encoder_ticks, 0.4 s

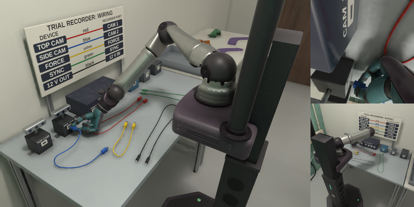R joints 33 85 47 94 -154 -5 -112, 589 201 846, 48 88 -7, -10 -3 -99, 2, tips 16 34 125, 16 58 126, 6 45 63, -10 43 56, -22 42 51. Torso joints 770. Base. Camera -123 731 1502, 42 -73 -54, -85 -52 3
2418,3016,2583,3119,296,1989,775,2,16,34,125,16,58,126,6,45,63,-10,43,56,-22,42,51,770,0,0,2048

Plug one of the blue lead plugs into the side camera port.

2385,2982,2548,3102,328,1944,823,0,16,44,122,17,48,123,6,45,63,-10,43,56,-22,42,51,770,0,0,2048
